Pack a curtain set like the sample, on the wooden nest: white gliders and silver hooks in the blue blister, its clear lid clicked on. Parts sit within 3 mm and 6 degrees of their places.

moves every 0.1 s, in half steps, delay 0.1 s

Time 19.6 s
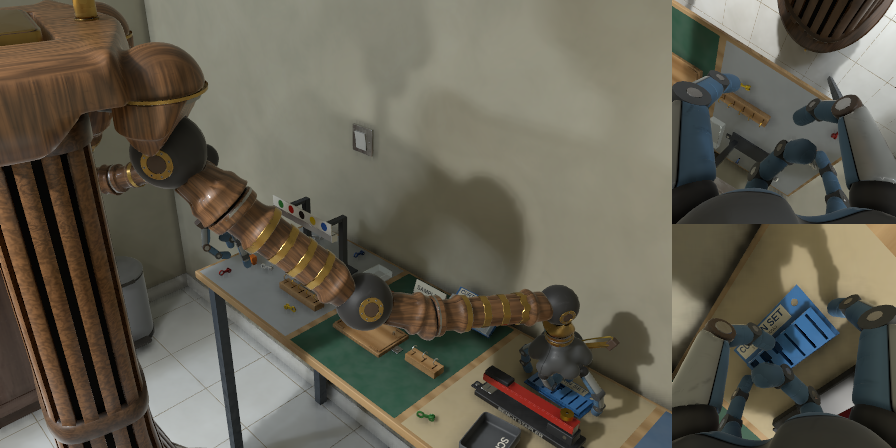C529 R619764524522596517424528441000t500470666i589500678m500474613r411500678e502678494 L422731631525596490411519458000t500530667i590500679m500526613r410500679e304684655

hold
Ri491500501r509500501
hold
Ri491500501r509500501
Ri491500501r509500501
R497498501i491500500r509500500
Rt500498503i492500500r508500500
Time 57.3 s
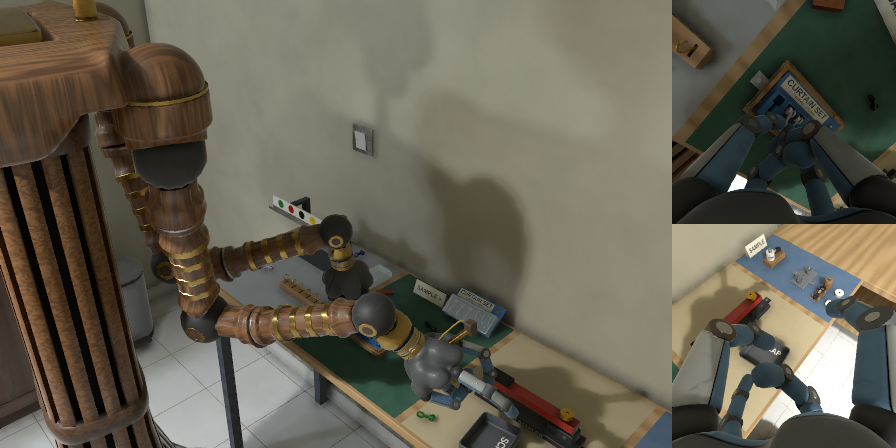C529 R559725475573567488442553438000t500470666i587500679m500474613r412500679e418710528 L503754587517597516574477563000t500481648i509499678m500524610r491500678e389708582

hold
hold
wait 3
L496500502
hold
L498498503
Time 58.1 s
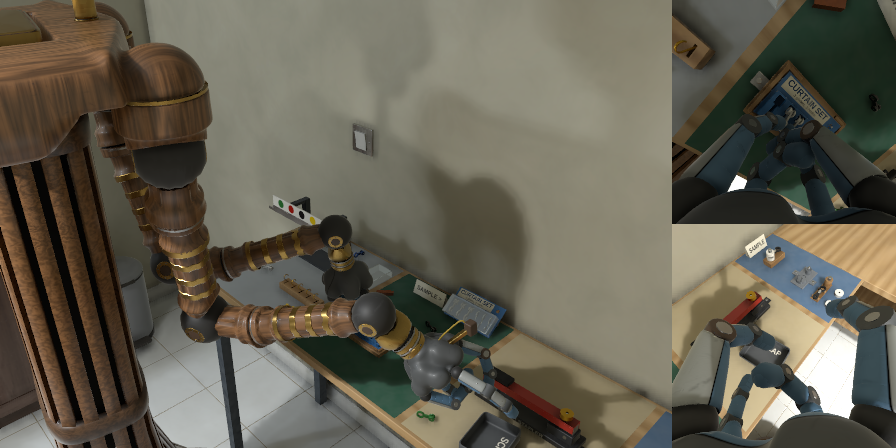C529 R559725475573567488442553438000t500470666i587500679m500474613r412500679e418710528 L503754587517597515574477564000t500481648i509499678m500524610r491500678e389709583

hold
L497498501
hold
L496500500501500498500
L496502500505502492500
L495504497508504484500
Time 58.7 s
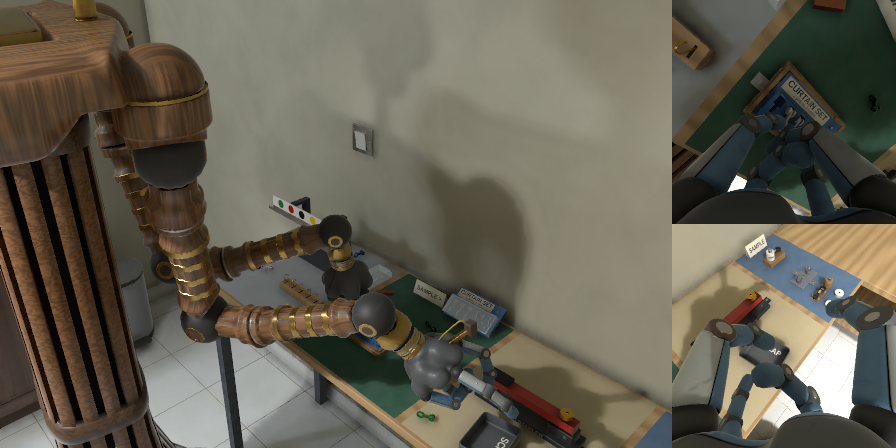C529 R559725475573567488442553438000t500470666i587500679m500474613r412500679e418710528 L503755587519597516573475563000t500480648i509499678m500523610r491500678e387709584

L493508496508506484500
L492512497509504487500
L496512500505502492500
L497508501
hold
